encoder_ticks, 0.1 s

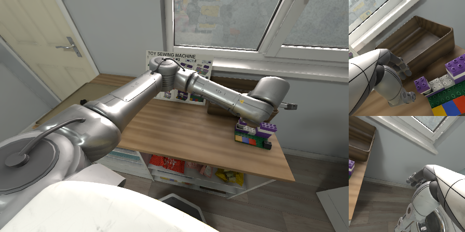R joints 36 125 -37 118 -84 48 -140, 463 -471 247, 0 0 -100, 97 -26 0, 104, tips 9 -10 133, 25 112 135, 7 113 135, -11 113 131. L joints 85 21 -79 106 49 -97 110, 606 -117 119, 1 -3 -100, -99 -15 0, 40, tips 14 -22 134, 26 -78 135, 8 -78 135, -11 -45 63. Torso joints 636. Base. Head 24 48. Camera 126 28 533, 61 27 -74, 41 -91 0
2460,3468,1623,3389,1092,2593,453,104,9,-10,133,25,112,135,7,113,135,-11,113,131,3018,2283,1154,3252,2610,948,3304,40,14,-22,134,26,-78,135,8,-78,135,-11,-45,63,636,0,0,2048,2320,2594

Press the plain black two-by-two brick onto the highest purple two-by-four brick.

2459,3467,1624,3389,1091,2594,454,104,9,-10,133,25,112,135,7,113,135,-11,113,131,2990,2359,1166,3338,2611,920,3318,42,14,-21,134,26,-80,135,7,-79,135,-11,-43,69,636,0,0,2048,2320,2594
